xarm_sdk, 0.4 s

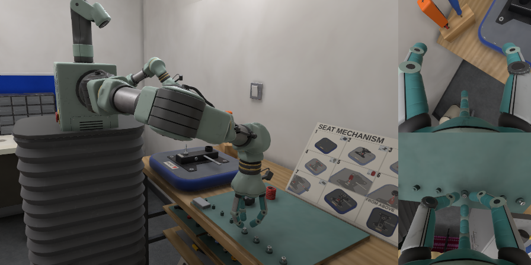R 368 -496 51, 0 0 -100, -31 -95 0, 22, tips 0 -19 147, 17 9 147, -16 9 147. L 535 304 266, 50 -30 -81, -50 -86 1, 142, tips 0 82 147, 71 -41 147, -71 -41 147. Base. Camera -96 -1061 479, 46 85 -24, 88 -47 3
right.set_servo_cartesian([367.8, -495.7, 51.2, -179.9, 0.0, -18.0])
right.set_gripper_position(132)
right.move_thumb(0.0, -19.2, 146.6)
right.move_index(16.5, 9.3, 146.9)
right.move_middle(-16.4, 9.4, 146.9)
left.set_servo_cartesian([535.5, 304.1, 266.3, 179.1, -35.9, -29.8])
left.set_gripper_position(850)
left.move_thumb(0.0, 82.0, 146.6)
left.move_index(71.1, -41.0, 146.5)
left.move_middle(-71.1, -41.0, 146.5)
base.move(0.0, 0.0, 0.0)

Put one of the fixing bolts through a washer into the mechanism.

right.set_servo_cartesian([367.5, -495.5, 30.3, -179.9, 0.0, -18.3])
right.set_gripper_position(136)
right.move_index(16.9, 9.4, 147.0)
right.move_middle(-16.8, 9.4, 147.0)
left.set_servo_cartesian([535.6, 304.0, 266.3, 179.0, -36.0, -29.8])
base.move(0.0, -0.1, 0.0)
